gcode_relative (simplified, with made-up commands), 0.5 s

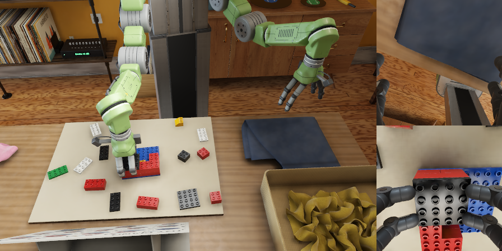R 491 -306 60, -5 -1 -100, -99 11 5, 53, tips 18 -33 131, 18 36 131, -18 34 131, -18 -33 130. L 424 329 143, 0 -1 -100, 20 -98 1, 126, tips 18 74 147, 18 -74 147, -18 -74 147, -18 74 147. Base. Camera 1120 -236 824, -69 15 -71, 23 97 -2

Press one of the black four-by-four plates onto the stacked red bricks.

T1 G91 G1 X5.4 Y-1.4 Z26.5 A-0.5 B-2.8 C0.0 S57.9
T1 M100 (thumb) 0.0 -9.9 3.9
T1 M100 (index) 0.0 17.5 6.0
T1 M100 (middle) 0.0 15.9 6.2
T1 M100 (ring) 0.0 -13.1 5.5
T2 G91 G1 X1.4 Y-0.8 Z-0.4
